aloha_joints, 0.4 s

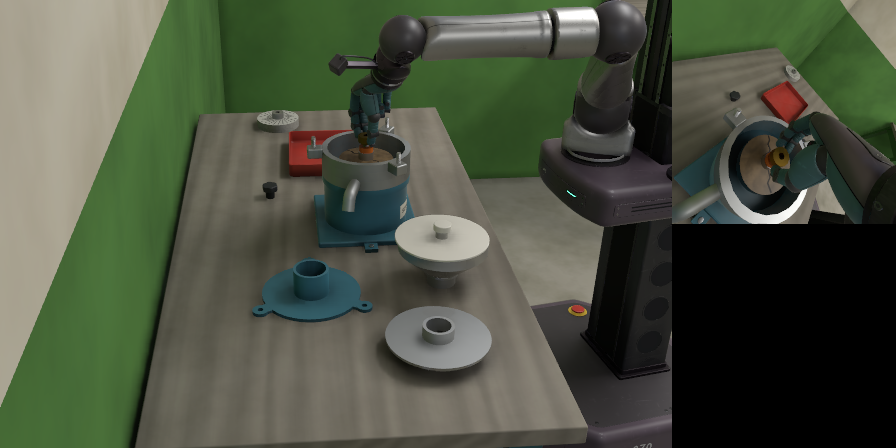R joints -58 50 -75 73 12 81 78, 575 57 180, 0 0 -100, 9 -100 0, 26, tips 15 25 124, 24 67 125, 6 66 125, -10 40 66, -21 39 60. Torso joints 490. Base. Camera 996 1455 784, -22 -85 -48, -97 25 0
[-1.004, 0.875, -1.304, 1.273, 0.202, 1.412, 1.361, 0.27, 0.015, 0.025, 0.124, 0.024, 0.067, 0.125, 0.006, 0.066, 0.125, -0.010, 0.040, 0.066, -0.021, 0.039, 0.060, 0.490, 0.000, 0.000, 0.000]

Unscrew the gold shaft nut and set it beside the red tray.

[-1.004, 0.874, -1.304, 1.274, 0.202, 1.412, 1.361, 0.08, 0.016, 0.041, 0.121, 0.023, 0.059, 0.124, 0.006, 0.057, 0.122, -0.010, 0.040, 0.063, -0.020, 0.039, 0.057, 0.490, 0.000, 0.000, 0.000]
